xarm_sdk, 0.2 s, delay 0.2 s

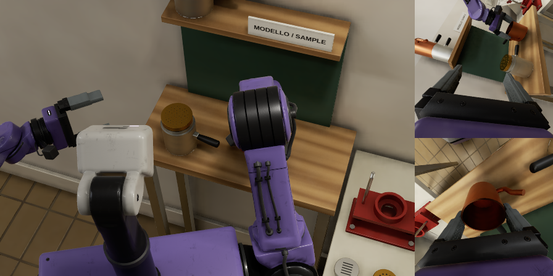R 466 -298 97, 11 -11 -99, 77 64 1, 85. L 524 76 222, 25 -97 -3, -14 -1 -99, 94. Base. Camera -336 -101 1277, 58 -4 -81, -13 -99 -5
right.set_servo_cartesian([466.1, -298.3, 96.9, 179.1, 9.2, 129.6])
right.set_gripper_position(769)
left.set_servo_cartesian([524.4, 76.2, 222.1, -91.8, -8.0, -165.0])
left.set_gripper_position(850)
base.move(0.0, 0.0, 0.0)

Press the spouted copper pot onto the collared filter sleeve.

right.set_servo_cartesian([474.5, -238.5, 155.4, 157.9, -0.7, 148.8])
right.set_gripper_position(678)
left.set_servo_cartesian([542.2, 66.5, 222.8, -91.8, -8.0, -164.9])
